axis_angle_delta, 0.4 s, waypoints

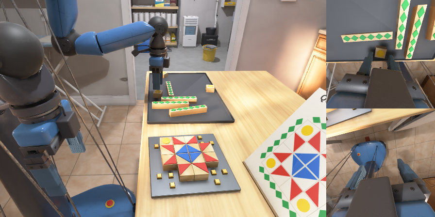R 171 -228 108, 10 0 -99, 0 -100 0, 94. L 342 260 63, 0 0 -100, -19 -98 0, 45. Base. Camera 348 -501 406, 2 85 -52, 100 -2 1

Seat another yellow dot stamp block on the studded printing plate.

right position: 0.0 0.0 0.0
left position: 0.0 0.0 -2.8
base: 0.0 0.0 0.0
